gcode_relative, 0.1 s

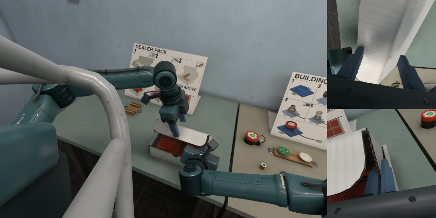R 519 -97 875, 92 -4 -39, -6 -100 -5, 2. L 504 3 957, 14 -25 -96, 99 0 14, 59. Base. Camera 75 -97 1387, 72 27 -63, 38 -92 4

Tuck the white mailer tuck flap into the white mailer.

T1 G91 G1 X0.0 Y0.0 Z0.0 A0.0 B0.0 C0.0 S0.0
T2 G91 G1 X2.1 Y-1.1 Z-4.1 A0.0 B0.0 C0.0 S59.5
